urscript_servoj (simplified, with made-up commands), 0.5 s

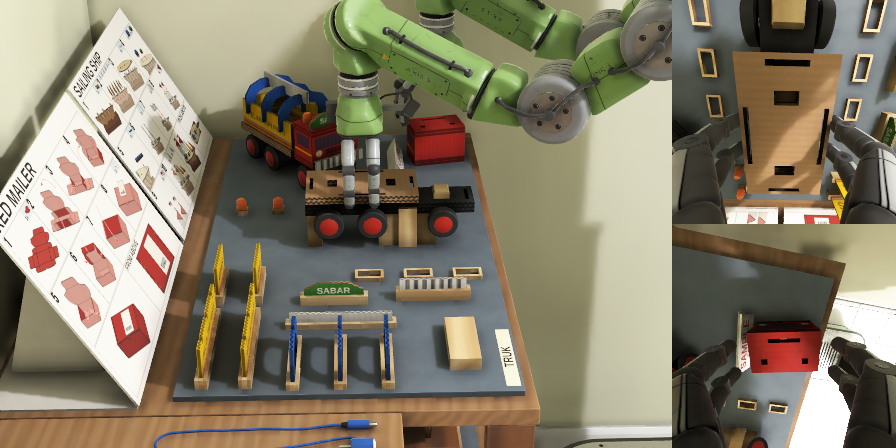R joints 17 -18 54 80 70 -159 -139, 432 -307 98, 0 0 -100, -98 -20 0, 106, tips 18 -61 146, 18 61 146, -18 61 146, -18 -60 146. L joints -23 36 2 74 120 148 52, 568 -4 103, -1 1 -100, 0 100 1, 90, tips 18 55 147, 18 -52 147, -18 -52 147, -18 55 147. Torso joints 752. Base. Camera 577 1554 833, 2 -89 -46, -100 -1 -3
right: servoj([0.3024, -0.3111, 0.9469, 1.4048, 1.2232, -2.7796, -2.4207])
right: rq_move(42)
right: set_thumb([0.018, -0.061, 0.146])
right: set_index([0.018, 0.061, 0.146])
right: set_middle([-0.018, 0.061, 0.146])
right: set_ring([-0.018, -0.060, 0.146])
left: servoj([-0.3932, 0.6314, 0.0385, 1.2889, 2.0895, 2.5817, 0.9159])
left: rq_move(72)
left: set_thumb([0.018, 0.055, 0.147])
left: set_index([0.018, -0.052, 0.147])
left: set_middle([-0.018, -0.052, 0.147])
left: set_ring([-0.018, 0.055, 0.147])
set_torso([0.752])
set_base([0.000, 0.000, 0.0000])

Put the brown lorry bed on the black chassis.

right: rq_move(41)
left: servoj([-0.3929, 0.6312, 0.0281, 1.2880, 2.1112, 2.5549, 0.9368])
left: rq_move(102)
left: set_thumb([0.018, 0.040, 0.148])
left: set_index([0.018, -0.030, 0.146])
left: set_middle([-0.018, -0.030, 0.146])
left: set_ring([-0.018, 0.029, 0.146])
set_base([0.000, 0.000, -0.0002])
